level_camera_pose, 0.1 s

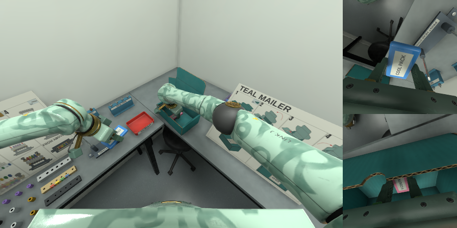R 29 547 455, 22 96 19, -64 0 77, 31. L -234 429 246, 16 94 29, -87 -1 50, 56. Base. Head 0 50. Camera 564, 0 76 64, 100 0 0
R507637364522596519436500577031 L441607312516594529413499550056 B500500500 E500500

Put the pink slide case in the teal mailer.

R507638363522596518436501577041 L441607312516594529413499550052
